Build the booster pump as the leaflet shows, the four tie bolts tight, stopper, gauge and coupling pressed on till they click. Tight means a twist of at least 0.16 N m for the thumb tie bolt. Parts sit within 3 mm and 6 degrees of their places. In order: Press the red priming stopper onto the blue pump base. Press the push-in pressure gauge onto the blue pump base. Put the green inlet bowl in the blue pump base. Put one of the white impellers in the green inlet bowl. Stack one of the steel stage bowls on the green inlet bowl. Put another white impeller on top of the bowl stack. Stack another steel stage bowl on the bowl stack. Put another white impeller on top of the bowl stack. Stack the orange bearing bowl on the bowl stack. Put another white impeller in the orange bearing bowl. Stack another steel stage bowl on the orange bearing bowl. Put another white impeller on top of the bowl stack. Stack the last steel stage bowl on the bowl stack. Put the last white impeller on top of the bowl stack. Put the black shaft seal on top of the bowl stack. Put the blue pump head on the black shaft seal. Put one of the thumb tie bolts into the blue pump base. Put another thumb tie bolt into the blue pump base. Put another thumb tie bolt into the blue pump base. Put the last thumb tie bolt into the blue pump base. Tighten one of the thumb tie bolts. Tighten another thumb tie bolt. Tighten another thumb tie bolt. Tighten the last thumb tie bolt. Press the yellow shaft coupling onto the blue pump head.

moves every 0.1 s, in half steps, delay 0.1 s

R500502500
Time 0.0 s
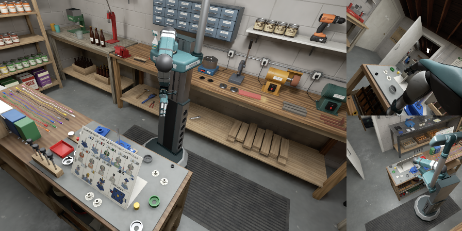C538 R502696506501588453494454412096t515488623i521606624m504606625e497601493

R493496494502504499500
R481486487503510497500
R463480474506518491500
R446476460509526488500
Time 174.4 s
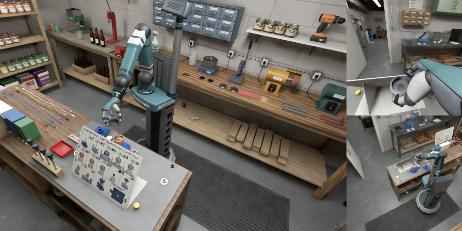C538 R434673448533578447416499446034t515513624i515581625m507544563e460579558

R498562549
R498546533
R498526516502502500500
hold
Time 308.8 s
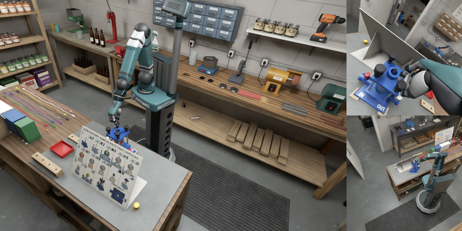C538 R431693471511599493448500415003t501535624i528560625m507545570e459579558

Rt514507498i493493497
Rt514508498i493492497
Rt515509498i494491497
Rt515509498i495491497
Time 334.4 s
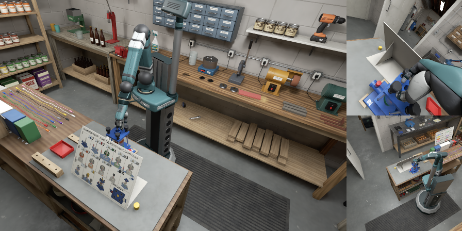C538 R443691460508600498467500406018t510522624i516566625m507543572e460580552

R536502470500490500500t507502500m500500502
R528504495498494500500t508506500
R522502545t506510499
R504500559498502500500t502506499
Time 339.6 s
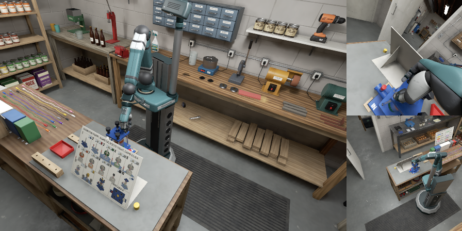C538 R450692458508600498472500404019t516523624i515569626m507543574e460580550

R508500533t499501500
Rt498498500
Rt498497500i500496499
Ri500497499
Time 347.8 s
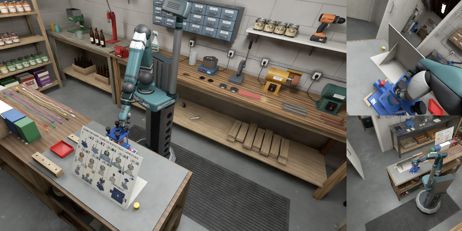C538 R446693462508600497469500405012t516528624i516566625m507544569e460579553

Rm500500497
Rm500500497
Rm500500497
hold
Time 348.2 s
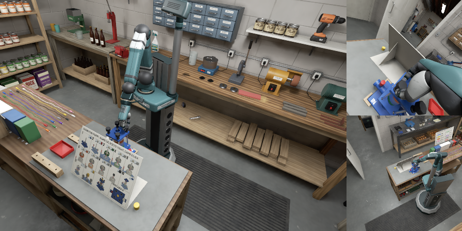C538 R446693462508600497469500405012t516528624i515566625m507544565e460579553

Rm500501499
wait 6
Ri501492498m500500501
Rt500498500i500502500m500500502
Rt500495500i501505500m500500503
Rt494496500i505503500
Rt488500500i511499500m500500502
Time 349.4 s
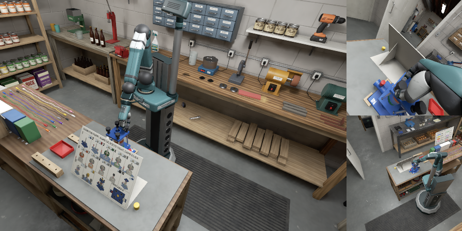C538 R447693462508600497469500405017t515525624i516569625m507544566e460579553

Rt484505500i514495500m500500502
Rt487508500i512493500
Rt496509500i505492500m500500502
Rt504511499i497490498
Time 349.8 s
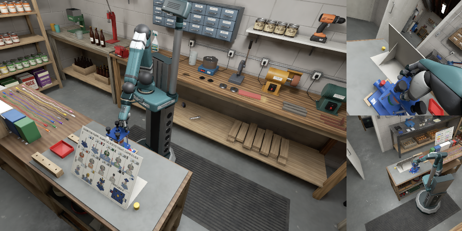C538 R447693462508600497469500405010t498530624i532564625m507544568e460579553

Rt509512499i493488497
Rt511508500
Ri495493498m500500501
Rt511507499
Rt512507498i494494497
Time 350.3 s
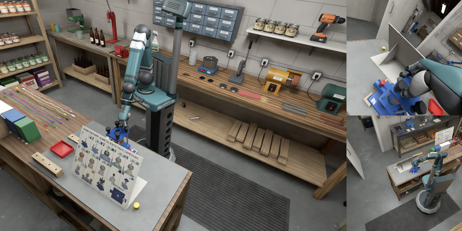C538 R447693462508600497469500405003t501534625i528559625m507544569e460579553

Rt513507498i493494497
Rt515507498i493494497
Rt516508498i493493497
Rt517509498i494492497
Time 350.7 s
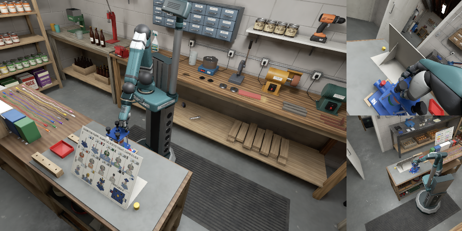C538 R447693462508600497470500405007t502532623i523561625m507544570e460580553

Rt515511497
Rt508499500i496503500
Rt502495500i497506500
Rt500494500i497507500
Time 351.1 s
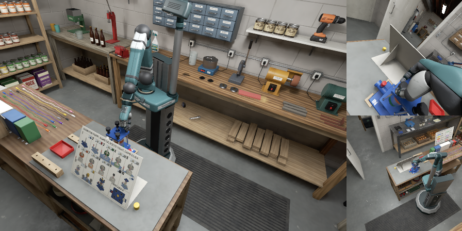C538 R448693461508600497470500405009t517530624i517563625m507544570e460580552

Rt496496500i501504500
Rt490499500i509501500
Rt484504500i515496500
Rt484507500i515493500
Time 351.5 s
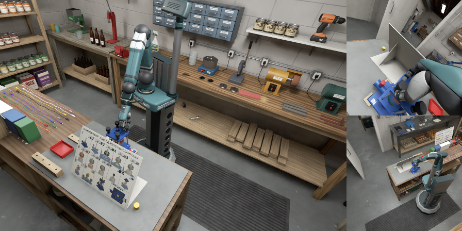C538 R447693462508600497469500405018t514524624i518570625m507544570e460579553

Rt490508500i508492500
Rt500510500i500491499
Rt507512499i494488498
Rt509512499i493488497
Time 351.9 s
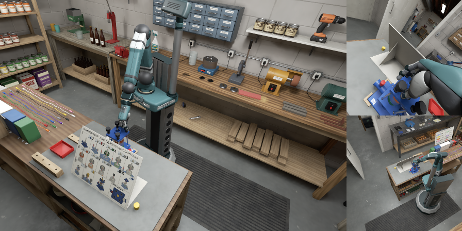C538 R447693462508600497469500405006t499533625i531561625m507544570e460579553

Rt510507499i495493497
Rt511507499i495493497
Rt512507498i495494497
Rt513507498i494494497
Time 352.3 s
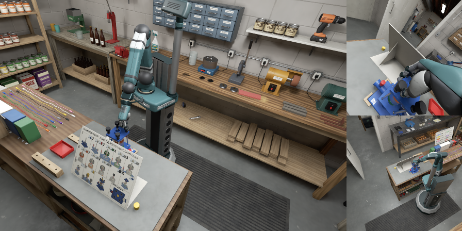C538 R447693462508600497469500405003t501534624i528559625m507544570e460579553

Rt514507498i493494497
Rt515508498i493493497
Rt516509498i493492497
Rt517510498
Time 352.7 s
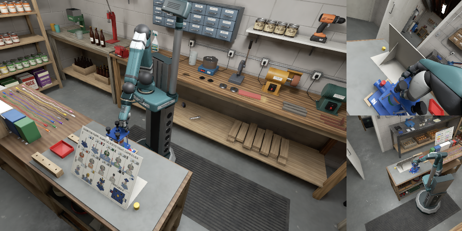C538 R447693462508600497470500405007t503531623i522562625m507544570e460580553

hold
Rt507508497i498494498
Rt501499499i497502500
Rt500493500i497507500
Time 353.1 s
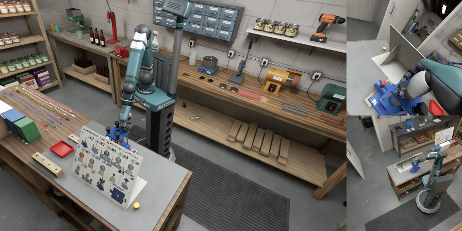C538 R448693461508600497470500405009t517530624i517563625m507544570e460580552

R491500504
hold
R500502500t499498500i500502500
Ri501501500
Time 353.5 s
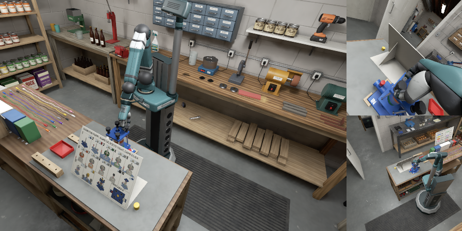C538 R446693462508600497469500405018t517524624i514570625m507544570e460579553

Ri500499500
Rt499500500i500500501m500500502
Rt498500500m499499504
hold
R500492500t499498500i500502499
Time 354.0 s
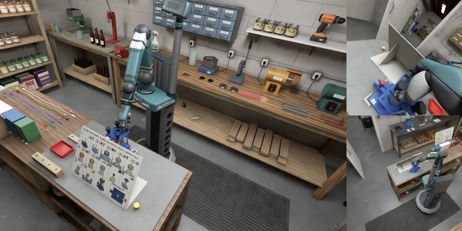C538 R447693462508600497469500405019t515523624i515571626m506544572e460579553

R500472500m500500501
R484462496501500502500i500502500
R455466489502498509500
R429480480505496514500
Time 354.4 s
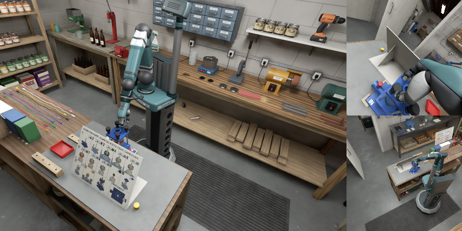C538 R444687461506600497469500405022t515522624i515573625m506543574e461579556

R412494474506496516500
R409506475506496516500
R420516480504494516500
R443526488501496511500
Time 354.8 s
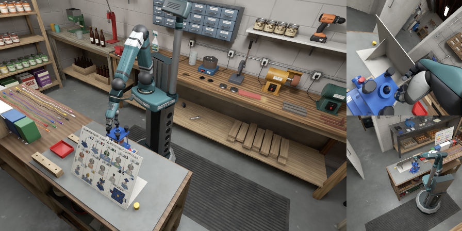C538 R427686456496600502473501404022t515521624i515574626m506543574e457580551

R472532495500498506500
R490530500
hold
R498506501
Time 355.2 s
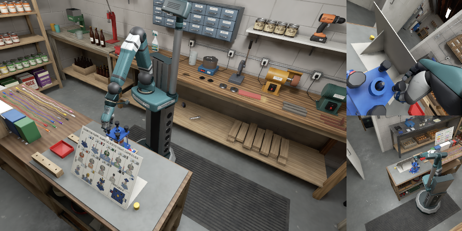C538 R422692455492600502474500403022t515521624i515573626m506543574e454582545

hold
hold
R501502513t500502500i500497499
R500500525500502500500t501506500i501493499m500500499
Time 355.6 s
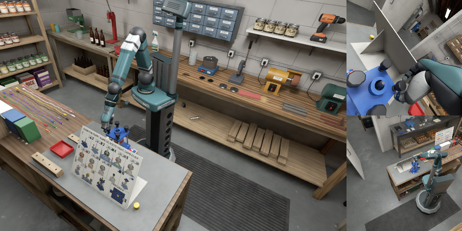C538 R421692455492600502474500403022t515521624i515573626m506543574e454582544

R489498534500506500500t500501500i500498500m500500501
R478500532500508500500t500504499i500492499m500500499
R476502490t500506499i501485498m500500497
R483502444500498500500t501508498i502485497
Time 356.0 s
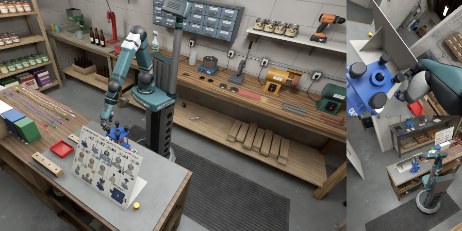C538 R419691460492600502470500405017t515526624i515572625m506543573e455581548

R505504446502494500500t501508499i501491498m500500497
R527504476500492500500t500494501i499506501m500500502
R538500481498492500500
R537502474500492500500t508499501i499507502
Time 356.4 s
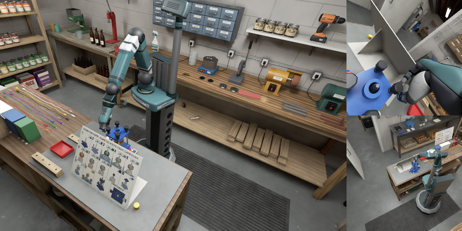C538 R420691453492600502475500403018t507521624i516566624m506543571e453583542

R529504509t511506501m500500502
R516504553498502500500t508511500
R493500554498506500500t503506500
R475500527500508500500t499502500
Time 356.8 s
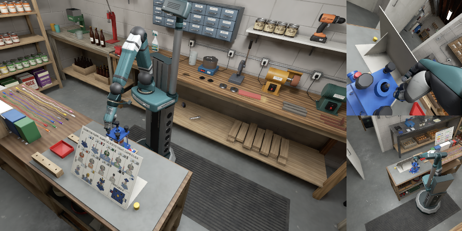C538 R425691457492600502476500403019t518524625i515572626m506543574e455582545

R462504519502510500500t497500500i499494499
R460504527500510500500i499491498
R468502494i500489498
R482502448500498500500i501488498
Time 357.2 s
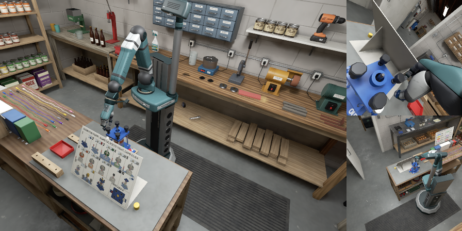C538 R419691460492600502470499405019t516524625i514572625m506543574e455581548

R505506446502494500500i500498500
R527504474502492500500i500502501
R535498482498492500500t503503499
R535502476498492500500t506506499
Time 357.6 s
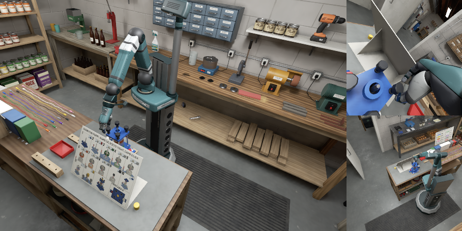C538 R421692452492600503475501403023t510519625i515569625m506543574e453583542

R527502509t507509499
R516502553500500500500t505512498
R495500554500506500500t502506499
R473502526500508500500t499500500
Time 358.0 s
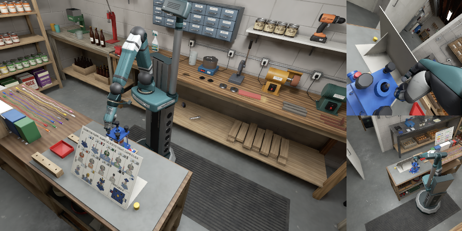C538 R425691457491600502477500403017t517526624i515571626m506543574e455582545

R462506519500510500500t498498501
R460504527500510500500i499492499
R468502494i500490498
R482502448502500500500i501488498
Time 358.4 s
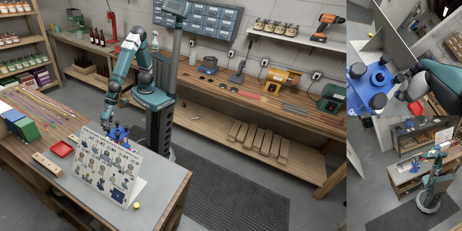C538 R419692460492600502471499404019t516524624i515573626m506543574e455581548

R505504446502494500500i500498500
R527504476500492500500i500502501
R535500484498492500500
R534502478500492500500t505506499
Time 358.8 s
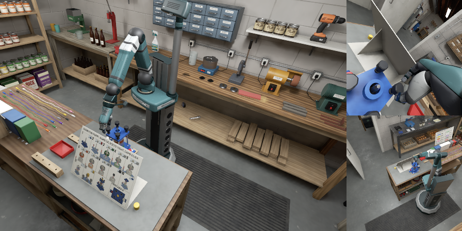C538 R421692452492600502475500403023t511519625i515569625m506543574e453583542

R527502509t506509499
R516502553498502500500t504511499
R495500554498506500500t501506499
R473502526500508500500t499500500
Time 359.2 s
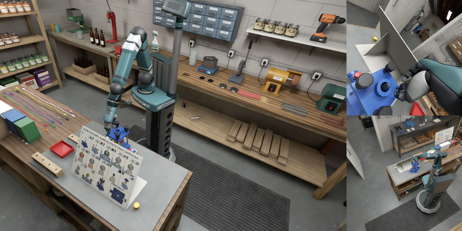C538 R425692457492600502476500403017t517526624i516572626m506543574e455582545

R461504517502510500500t498498500
R460504527500510500500i499492498
R468502494t499498500i499489498
R482502448502498500500i500488498
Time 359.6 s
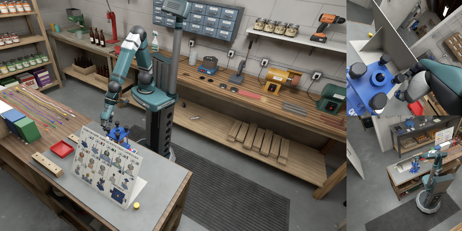C538 R419692460492600502470499405019t515525624i515574626m506543574e455581548

R505506446502494500500i500497500
R527504476500492500500i500502500
R535498484498492500500i500503501
R535502476498492500500t506506500
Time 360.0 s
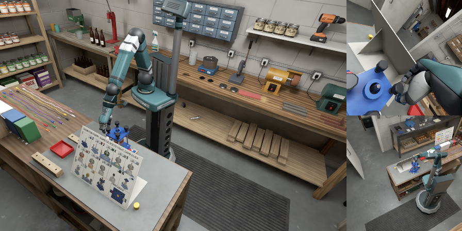C538 R421692452492600502475500403022t510519624i515568625m506543574e453583542

R527504509t507509500
R516502553500500500500t504512499
R493500554500506500500t501506500
R473502526500508500500t499500500
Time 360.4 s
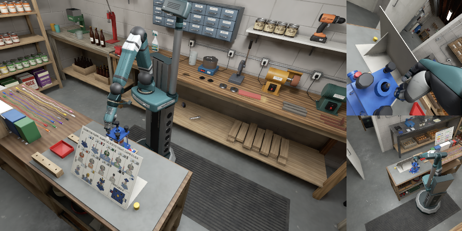C538 R425692457491600502477500403017t517526624i515572626m506543574e455582545

R462506519500510500500t498498500i499494499
R460504527500510498500i499491499
R468502494t499498500i500489498
R482502446502498500500i501488498
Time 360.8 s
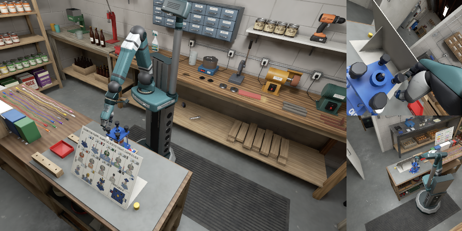C538 R419692460492600502470500405019t515525624i514573626m506543574e454581548

R505506446502494500500i500499500
R527504476500492500500i500502501
R537500484498492501500t504504500
R535502476498492500500t506506500i500501500
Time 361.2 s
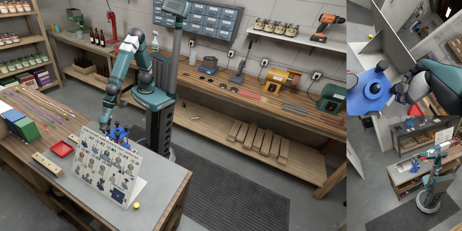C538 R421692452492600503475500403023t510518625i515569625m506543574e453583542

R527502509t507509499
R518502554500500500500t504512499
R511500554t501505499
Rt499500500
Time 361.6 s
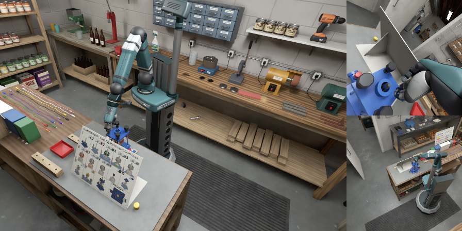C538 R426692457492600502477500403016t517526624i515571626m506543574e455582545

Rt498498500
Rt498498500i500496499
R495502505500502500500
R481502503500504500500i500496499
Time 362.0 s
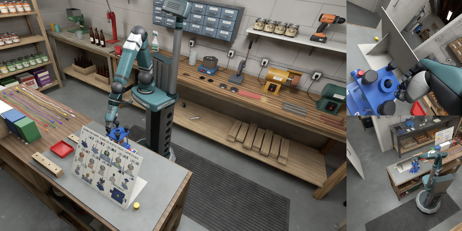C538 R426692458492600502477500403018t515525624i515572625m506543574e456581547

R466502504500508500500
R458502519500512500500
R458504529500512500500i499492499
R468504494500506500500i499488499
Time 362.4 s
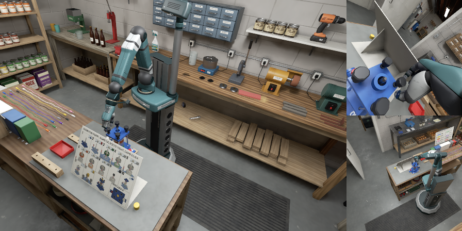C538 R420692459492600502472500404022t515524624i515578626m506543574e455581547

R482502448500498500500i500487499
R505504448502494500500i500498500
R524504477500492500500i500503500
R535500484498492501500
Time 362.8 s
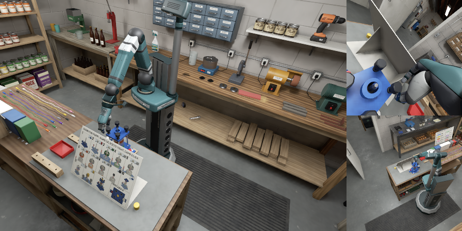C538 R419692452492600503473501404020t510520624i515566625m506543574e452583542

R537502476498492500500t507506500
R529502509t508509500
R516502553500502500500t505512499
R493500554500506500500t501505499
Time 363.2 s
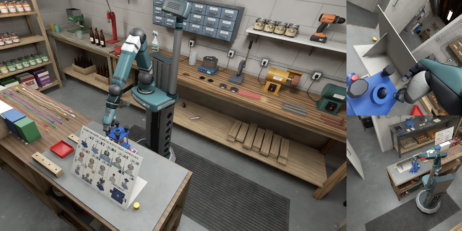C538 R425692453492600502477500403018t517523625i515569625m506543574e454583542

R473502526500508500500t499500500
R460506519500510500500t498498500
R460504527500510500500t498498500i499492499
R468502494i500489499
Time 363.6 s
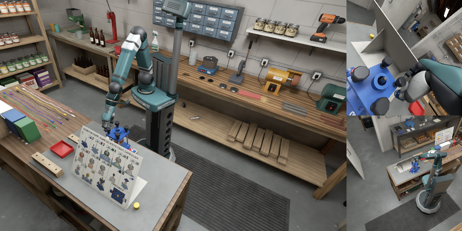C538 R420692459492600502472499404021t516525624i514577626m506543574e455581547

R482502448502498500500i501489499
R505504446502494500500i501496500
R527504476500492500500i500501500
R537500482498492500500i500503500
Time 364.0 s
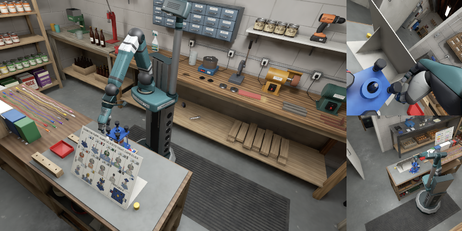C538 R419692452492600503473501404021t510520624i515567625m506543574e452583542

R537502476498492500500t507506500
R527502509
R516502553500500500500t505511499
R493500554500506500500t501505499
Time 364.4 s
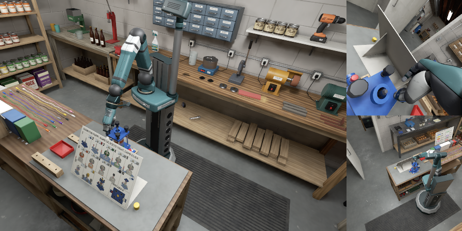C538 R425692453492600502477500403019t516523624i515570625m506543574e454583542

R473502526500508500500t499500500
R460506519500510500500i499495500
R460504527500510500500i499492499
R468502494t499499500i500489499
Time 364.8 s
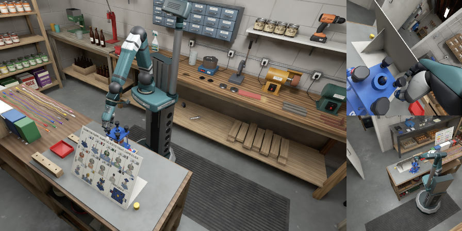C538 R420692459492600502472499404021t516525624i515578626m506543574e455581547

R482502448502500500500t499499500i500488499
R505504446502494500500i500498500
R527504476500492500500i500502500
R535500482498492500500
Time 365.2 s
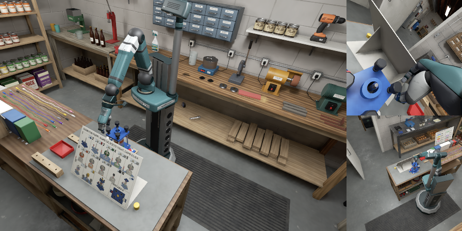C538 R419692452492600503473501404021t510519624i515567625m506543574e452583542

R535502476498492500500t506506500
R527502509t507509499
R516502553500500500500t505512499
R495500554500506500500t502506499
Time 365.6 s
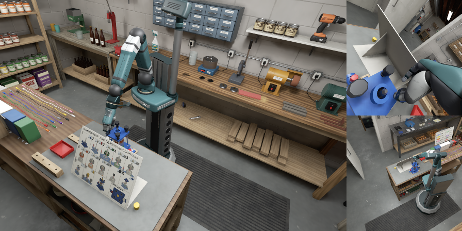C538 R425693453492600502477500403018t516523624i515569625m506543574e454583542

R473502526500508500500t499500500
R460504519500510500500t498498500
R460504527500510500500i499492499
R468502494i500489499
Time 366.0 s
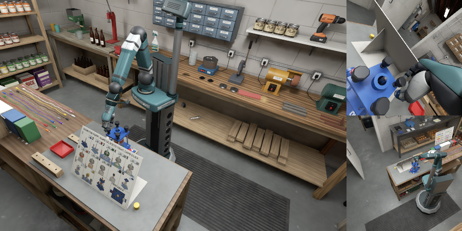C538 R420692459492600502472499404021t516525624i515578626m506543574e455581547

R482502448502500500500i500489499
R505506446502494500500i500495499
R527504476500492500500i500501500
R535500482498492500500i500503500
